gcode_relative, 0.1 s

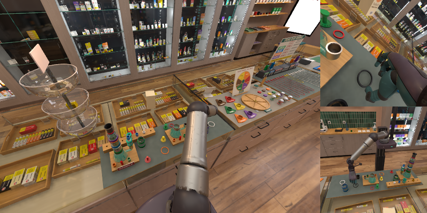R 565 -442 53, 0 0 -100, 99 14 0, 40, tips 15 9 116, 15 85 117, 6 43 74, -10 40 66, -22 39 59. Base. Camera 20 117 865, 68 -31 -67, -41 -91 0

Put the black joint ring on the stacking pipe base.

G91 G1 X0.5 Y-0.7 Z-7.3
